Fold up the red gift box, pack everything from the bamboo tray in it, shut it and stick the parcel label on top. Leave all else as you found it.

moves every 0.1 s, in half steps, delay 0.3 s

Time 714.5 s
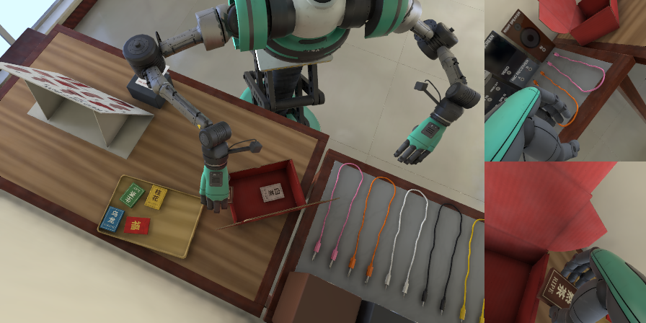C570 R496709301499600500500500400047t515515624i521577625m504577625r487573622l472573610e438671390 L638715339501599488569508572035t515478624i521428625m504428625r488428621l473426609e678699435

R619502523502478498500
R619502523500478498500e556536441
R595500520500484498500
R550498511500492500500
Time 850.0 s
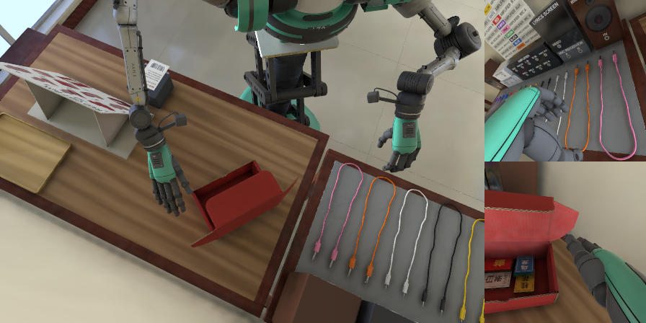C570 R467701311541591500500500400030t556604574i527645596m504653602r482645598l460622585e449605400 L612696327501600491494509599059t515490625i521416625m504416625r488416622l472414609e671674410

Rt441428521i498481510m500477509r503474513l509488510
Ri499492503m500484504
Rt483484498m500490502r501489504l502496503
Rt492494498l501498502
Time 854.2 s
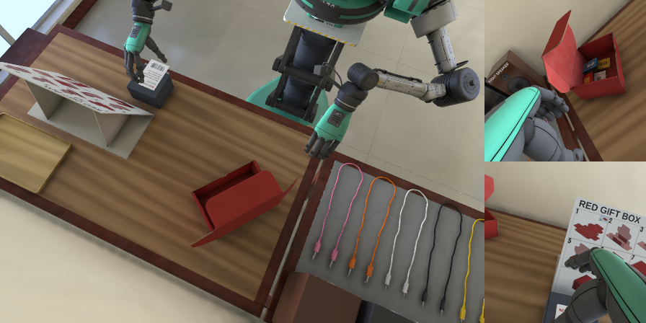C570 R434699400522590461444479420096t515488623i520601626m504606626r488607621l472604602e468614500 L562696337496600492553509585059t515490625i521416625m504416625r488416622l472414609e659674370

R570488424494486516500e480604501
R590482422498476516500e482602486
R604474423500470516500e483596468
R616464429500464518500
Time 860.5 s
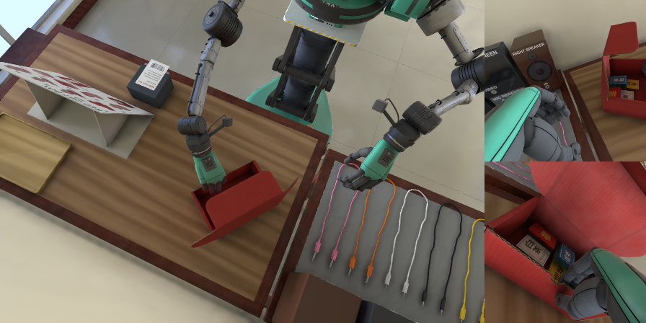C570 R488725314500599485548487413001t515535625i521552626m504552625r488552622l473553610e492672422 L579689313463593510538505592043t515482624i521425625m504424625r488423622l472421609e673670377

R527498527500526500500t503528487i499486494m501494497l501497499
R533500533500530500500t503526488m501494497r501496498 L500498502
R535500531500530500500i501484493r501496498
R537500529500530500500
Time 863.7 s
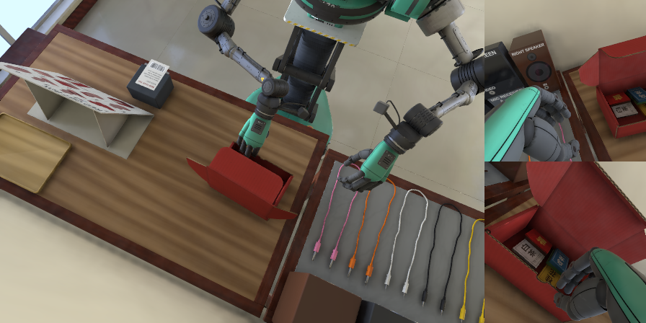C570 R516715339491599489457487411008t516533624i521557625m504557624r487555622l472555610e486687437 L579689312462592511538505592036t515478624i521428625m504427625r488427622l473425609e673670377

R413466544485506462500 L473500453511506520500
R411466542485506462500 L473500451511506520500
R411468536485508462500 L473498453509504520500
R415468526483508462500 L473498453509502520500
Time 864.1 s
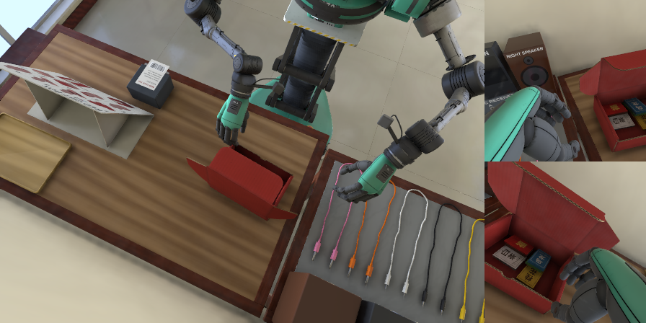C570 R505706346508598483452489413035t515521624i521572625m504571625r487570622l472574610e475685450 L575688305455588516540504591037t515479624i521428625m504427625r488427622l473425609e667672374

R420470506481506462500e479482557 L471500453511500522500
R424470484479506463500 L469502455511498522500
R427470462479508465500 L467502457511494524500
R433472446479510465500 L465502457511492524500
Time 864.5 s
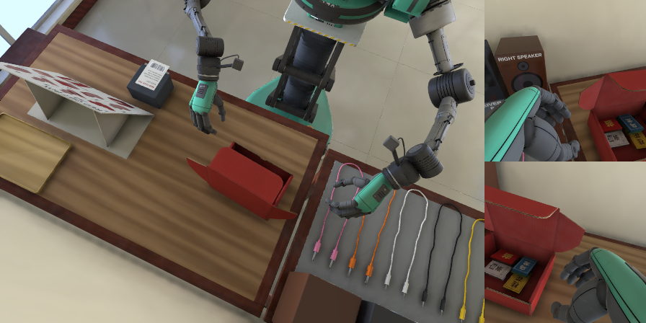C570 R486698353534589469445493417036t515521624i521573625m504572625r487573622l472575609e467682468 L568688295442578524543504590037t515479624i521428625m504427625r488427622l473425609e657675370

R436472436477508467500 L465502459511490524500
R436474432475508467500 L463502461511490524500
R438474430477510467500 L463500461511490526500
R442476431479510469500 L465502465511492524500
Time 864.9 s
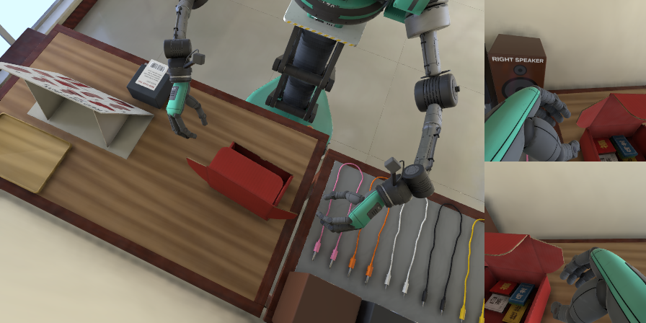C570 R474692346551575458440495420036t515521624i521573625m504572625r487573622l472575609e467682469 L562688287431567528540503592037t515479624i521427625m504427625r488427622l473425609e646676367

R465484455485506480500 L477502477508494516500
R487494480
hold
R502498502500502500500
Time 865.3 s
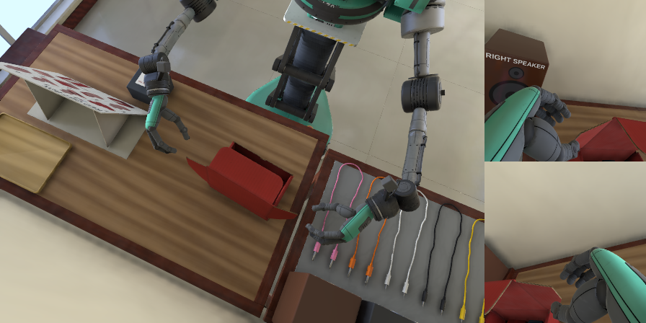C570 R461685331564551443435498424036t515521624i521573625m504572625r487573622l472575609e471684457 L553687279419551528534502594037t515479624i521427625m504427625r488427622l473425609e635676365

hold
hold
hold
L500500500
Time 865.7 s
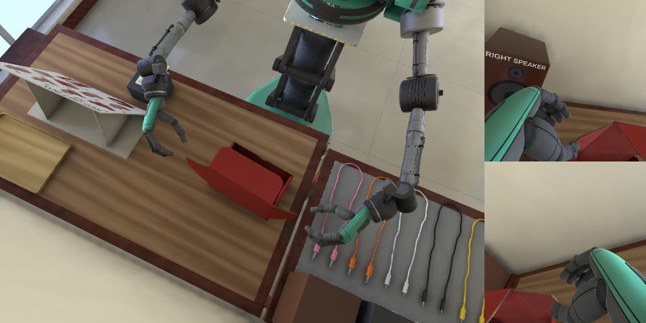C570 R461685330565550442434498425036t515521624i521573625m504572625r487573622l472575609e472684454 L553687278418549528533502594037t515479624i521427625m504427625r488427622l473425609e633675365

L498500500
hold
hold
hold
R516510490t500503500i500497500m500498500r500497500l500497500 L482510508t500498500i500502500m500502500r500504500l500503500
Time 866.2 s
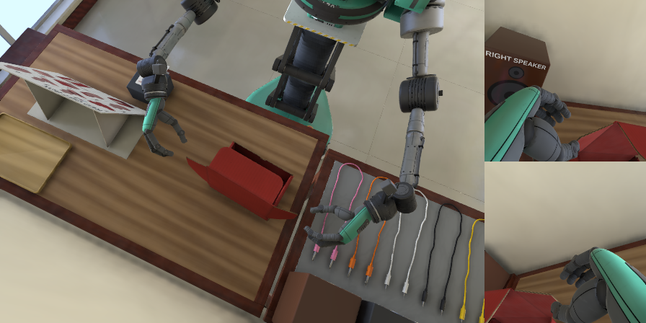C570 R461685329565550442434498425036t515521624i521573625m504572625r487573622l472575609e472684454 L553688278418550528533502594037t515479624i521427625m504427625r488427622l473425609e633675365

R531520477t500505500i500495500m500495500r500495500l500494500 L464520515t500496500i500504500m500505500r500506500l500505500
R541530469i500495500r500495500 L450528519t500496500i500504500r500506500l500505500
R539528467498500500500t500504500i501494500m500495500r500495500l500495500 L450528517t500496500i500504500m500505500r500506499l500505500e484510504
R539528469t500503500i501494500m500495500r500495500l500495500 L450530519498500500500t500496500i500504500m500505500r500506499l500505500e484510506
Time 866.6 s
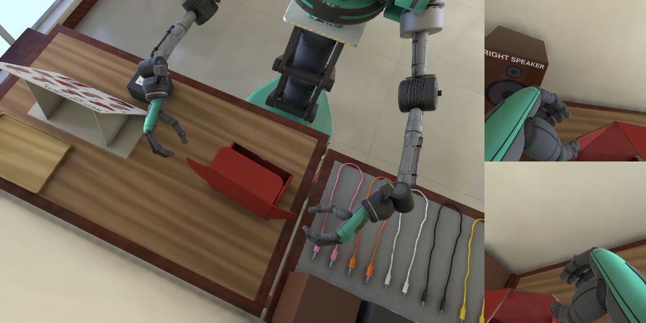C570 R463686328565550442434498425033t515523624i520571625m504571625r487572622l472574609e472684454 L550689279418549528533502594035t515478624i521428625m504428625r488429622l473426609e632675365

R537526471t500503500i500494500r500495500l500495500 L456526517i500504500m500505500r500506500l500505500
R526516481t500503500i500494500m500495500r500495500l500495500 L470516513t500496500i500504500m500505500l500505500
R512506494t500503500i500494500m500495500r500495500l500495500 L488506504500498500500t500496500i500504500m500505500r500505500l500505500
Rt500504500i500494500m500495500r500495500l500495500 Lt500496500i500504500m500505500r500505500l500505500
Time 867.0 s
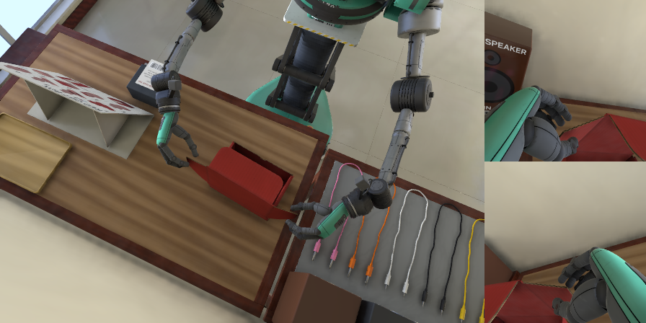C570 R470692322565549442434497425022t515527624i521564626m504565625r487565622l472567609e476687450 L541695282418550528533502594024t515473624i521434625m504435625r488437621l473433609e629678366

R500500502500502500500i500494500m500495500r500495500l500495500 L502498502500498500500t500496500i500505500m500505500r500505500l500505500
R500500502t499504500i500494500m500495500r500494500l500495500 Lt500496500i500505500m500505500r500505500l500505500
Rt499504500i500494499m500495500r500494500l500495500 Lt500496500i500505500m500505500r500505500l500505500
R502498502500502500500t500504500m500495500r500500499l500495500 L500500500500498500500t500496500i500505500m500505500r500504500l500505500
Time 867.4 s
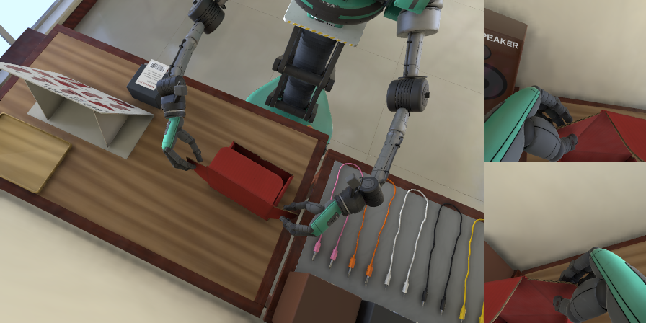C570 R473694320564549442434497425011t516531624i521557626m504559625r487559622l472561609e478687448 L538696283418550527532502595014t515469624i521439625m504441625r488443622l473439609e627679367

Rt500504500i500498500m500495500l500496500 Lt500496500i500505500m500505500l500504500
Rt500501500m499500500r500499500l500497500 Lt500499500i500505500
Rt501504499i499497499m500500499r501500500l500496500 Lt500498499i500501499m500500499l500504500
Rt501509497i499495498m500498498r500499500 Lt500493498i500502499m500501499r500502499l500503500
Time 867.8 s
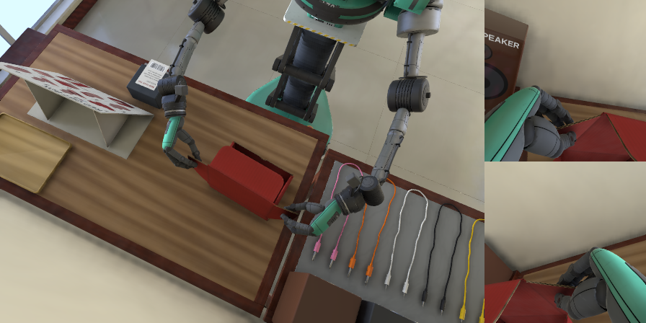C570 R473694320564549441433497426002t515535624i521551625m504553625r487555622l472554609e478688449 L538696283417550526531502595004t515465624i521445626m504447625r488448622l472445609e627679367

Rt502511496i499495497r500498499l500497500 Lt501489496i500503498m500502498
Rr500499500 Lt501489497
R506500504502508500500t501510497i500493498m500496499 L500498504502492500500t501489497i500504499m500503499r500502499l500501500
R516500510504522500500i500493498m500496498r500499500 L498496512504480498500t500490497
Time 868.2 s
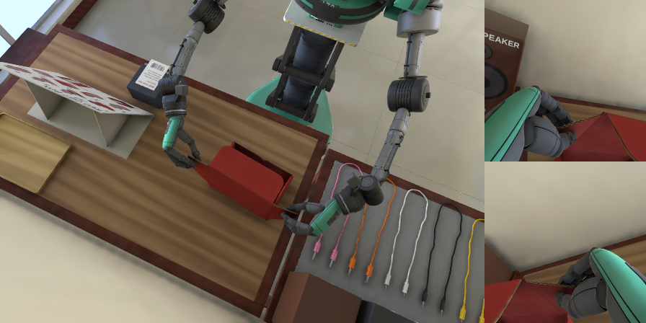C570 R473694320564549441433497426000t515537624i521551626m504553625r488556621l472550609e478688449 L538696283417550526531502595001t515463624i521448625m504448625r487448622l472449609e628679367

R528500513504534498500 L495494520504470498500i499504498r501503499
R536498511504538498500i499493497r500498499e516532518 L489494526504468500500
R540498505502540498500e532536503 L483494530504466500500
R542496501502540498500 L477494533502464500500
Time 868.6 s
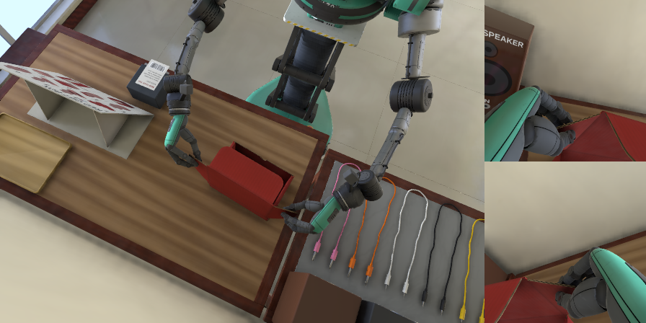C570 R473694321560550437428498430000t515538624i521551626m504553625r488555622l472549609e478689451 L538696284416550522526501597000t515462624i521448625m504448625r487448622l472450609e631681368

R544496497500540498500 L473492535502464500500
R548498493500538498500 L467494535500464502500
R552498487498538500500 L463494535500464502500t500492498e461540525
R552498485500538500500 L463494533500462502500e451536525
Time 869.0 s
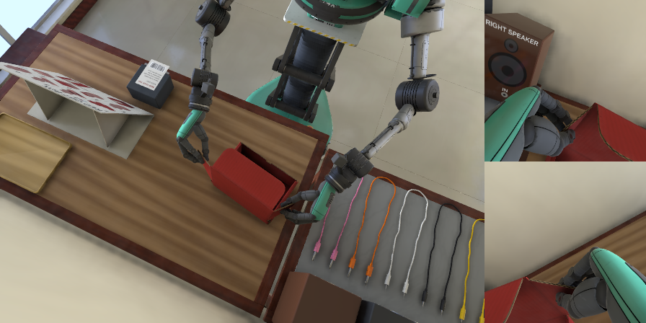C570 R479694323539551423411501455000t514537624i521550625m504552624r487554621l472549609e482695453 L537696288415552498497499600001t516461624i520444625m504447626r488451621l472450609e638685370

R548498485500530500500 L467494529500472504500t499491497
L473494521500488504500
R524498489498500500500
L480496513
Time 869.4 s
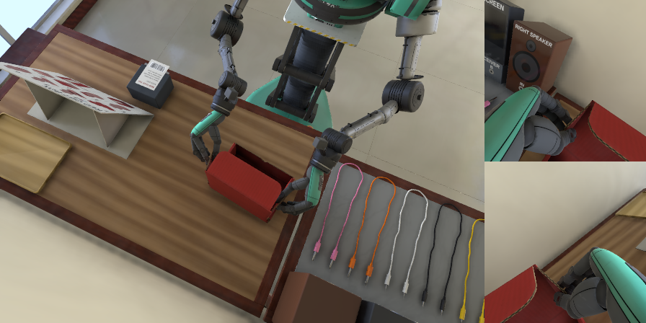C570 R484693322518551416402501479001t517536624i521553626m504551624r488553621l472549609e494702447 L534696291418553477473500596002t518461624i520442626m503445626r488451621l472450609e632693375

hold
R518500492 L482496512502506504500
R524502491498500498500 L482498512500500504500
R532504491496512500500e518498484 L484502514498494506500
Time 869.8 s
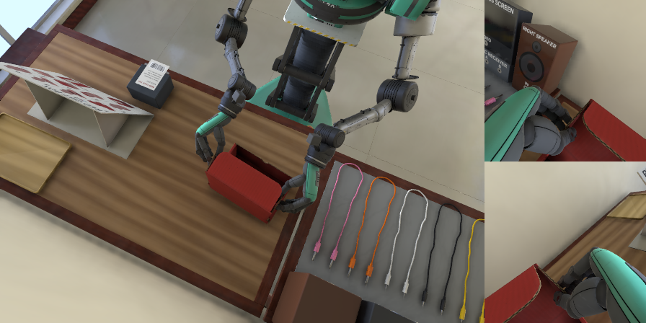C570 R486693321510551415401500488001t517536624i521554627m504551624r488553621l472549609e498703444 L533695292420552470465500594004t518460624i520440626m503443627r488451621l472450609e629694377

R536506491496520500500e515494476 L484504516498488506500
R538506489496522500500e511488472 L486504516498486506500
R530504489496514500500e507490478 L486504512498490504500
hold
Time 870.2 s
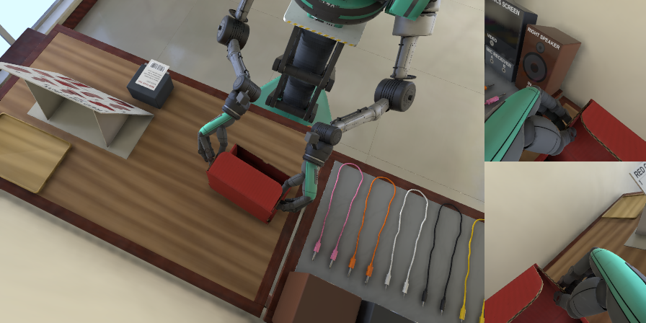C570 R487694321503550414400499496001t517537624i521554627m504551624r488553621l472549609e500703443 L533696292422551465460501591004t518460623i520440626m503443627r488451621l472450609e628695378

R516502492
hold
hold
R522510503496492502500 L492510518496508506500
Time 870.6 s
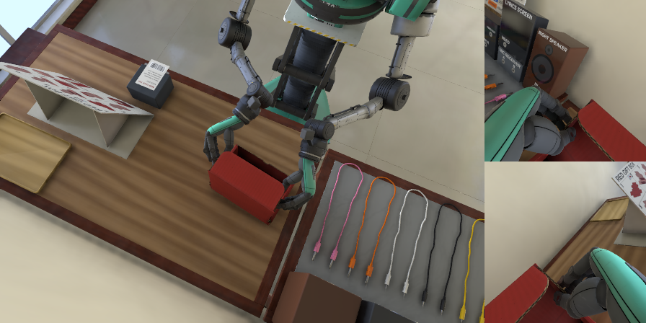C570 R489694321493548413400498508001t518537624i521554627m504551624r488553621l472549609e501701439 L533696293424550457452502588003t518459623i520440626m503443627r488451621l472450609e625698380

R530520515492490504500 L501518530492508508500
R535526523490488506500 L505526538490510508500
R535530523488488506500 L505528536490510508500t500493498m501509496
R531534521488486506500 L507532532490512508500
R529538521490482506500 L507534530488516508500
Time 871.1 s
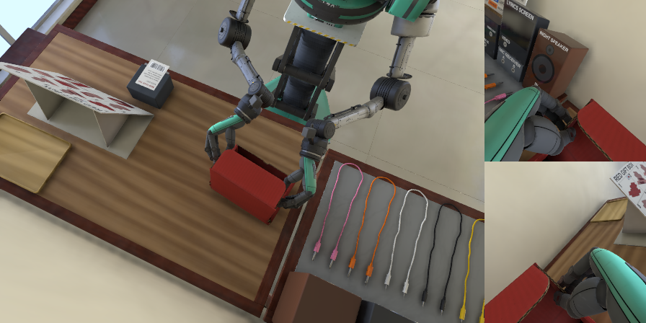C570 R491695323492546412400496507001t517537624i521555627m504552624r488553621l472549609e501703442 L534697295423547456452504588003t517460623i520440627m503442627r488450621l472450609e628700382

R525540519490480508500 L507538528488518506500e543514523
R520544517490480508500t501511497 L507540524488518506500
R518546516492482508500e481506542 L505544522490518506500t502490497
R516544512492482508500 L502544518490518504500
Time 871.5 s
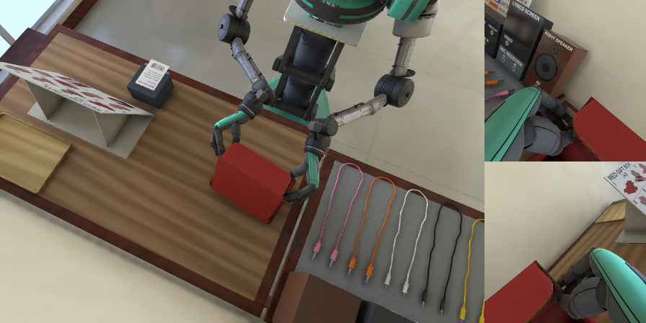C570 R494700328495538408400491502003t516536624i522557627m504553625r488553621l472549609e500707451 L538702300419539456456509589006t517461624i521439627m504442628r488451621l472450609e635705388

R512530506 L498532512494514502500
R510518498t502514495m500497499
L490508504
Lt501489496m500507497
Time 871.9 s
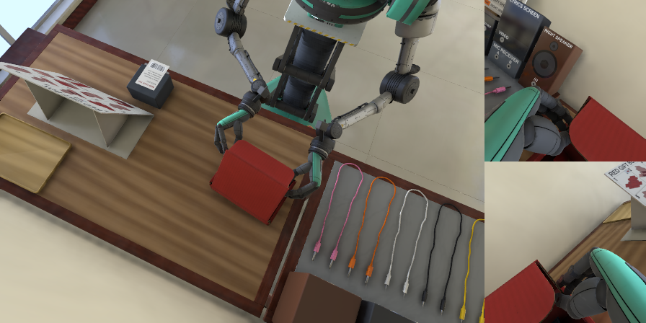C570 R497706333500530405401484494005t516534625i522557627m504552625r488553621l472549609e497709460 L541708304414531460464516592006t518462624i521438627m504443627r488451621l472450609e641708394

hold
R510512494502494500500t503514496m501498499 L490510504500506500500
R512520496500494502500 L490518504498508502500
R514524496500492502500 L490522504498510502500
R512518494500494502500
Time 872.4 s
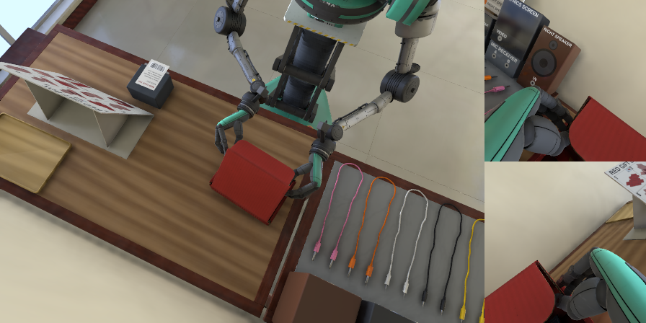C570 R497708333502529404402483493005t516534625i522556627m504552625r488553621l472549609e497709461 L541710305413530461465517592006t518462624i521438627m503443627r488451621l472450609e642709395

R510510492502494500500
R508508492
hold
Rt501512497i499490497m500499500 Lt500492497i500511497m501505498
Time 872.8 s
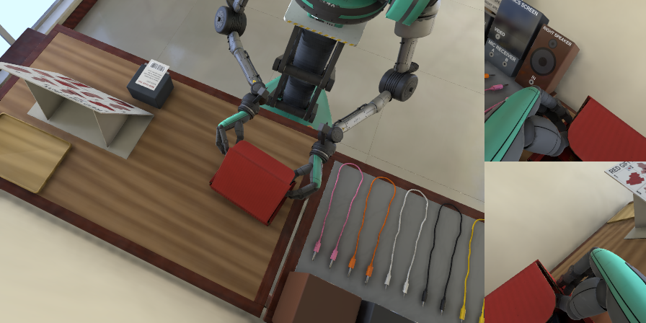C570 R498710334502527404402481493006t517533625i522556627m504552625r488553621l472549609e497710462 L541712305411528463467519593007t519463624i521438627m503444627r488451621l472450609e642710397

Rt500504499i500497499 Lt500497499i500504499m500502499
R506506494t500499500i500501500m500501500r500501500 L488504502t500501500i500499500m500499500r500499500l500499500
R506504494t500499500i500501501m500502500r500502500l500502500 L490502502t500501500i500499500m500498500r500498500l500499500
R506502500t499499499i500502500m500503500r500503500l500503500 L496500504t500502500i500499500m500498500r500497500l499498500
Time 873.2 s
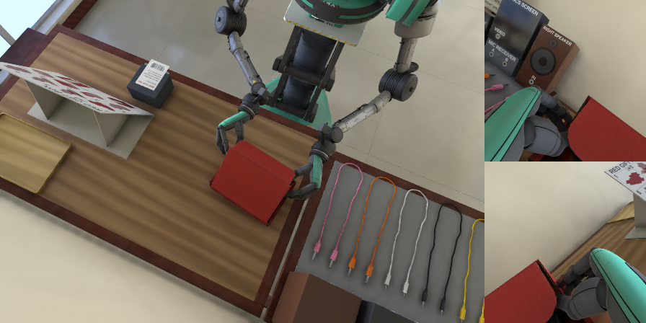C570 R498710334502527404402481492006t518533625i522557627m504552625r488553621l472549609e497710462 L541712305411528463467519592007t519463624i521438627m503444627r488451621l472450609e642710397

R517498524t499499499i499502500m500503500r500503500l500504500 L515498524t500502500i500499500m500497500r500497500l499498500
R525494549t499495499i499503499m500507500r500506500l500506500e491504540 L535496543t499506500i500497499m500493500r500492500l501494500e551500521
R530486569t498491500i499513498m500512501r500510501l500517500e487502552 L551492555500502498500t498511500i500494498m500489499r500483501l501485500e569496526
R526480573504498502500t498488500i499514496m500515501r500514501l500522500e483498554 L557486551500502496500t497509500i500495497m501490499l501482499e575486522
